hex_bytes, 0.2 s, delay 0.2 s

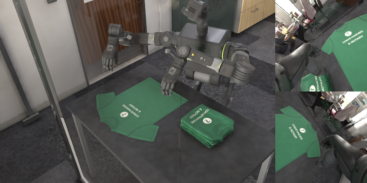R -231 941 1476, -2 100 0, -38 -1 -93, 61, tips 15 10 125, 21 86 125, 4 86 125, -12 84 122, -28 86 110. L 91 948 1213, 0 100 0, 74 0 67, 61, tips 15 -10 125, 21 -86 126, 4 -85 125, -12 -84 122, -28 -86 110. Base. Camera 1152, -5 62 79, 100 9 0

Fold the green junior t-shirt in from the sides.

88F9188977E97FA7108B78008737F37FF7D68048007F280180080080080080080086787E8967EF80F96689D8007837F37FF83A8008017F78018008008008018107FE800800800
